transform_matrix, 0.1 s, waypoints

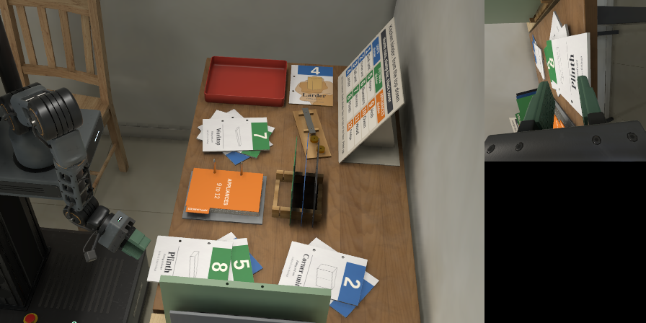R 393 -241 64, 87 -28 -42, -45 -8 -89, 32. Base. Camera 769 -1220 1464, -8 68 -73, 99 11 0
matrix: -0.214 -0.453 0.866 0.393 -0.957 -0.081 -0.279 -0.241 0.196 -0.888 -0.416 0.064; gripper: 0.032
base: 0.000 0.000 0.000

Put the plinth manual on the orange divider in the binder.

matrix: -0.070 -0.136 0.988 0.393 -0.996 -0.036 -0.075 -0.240 0.046 -0.990 -0.133 0.059
base: -0.001 0.000 -0.001
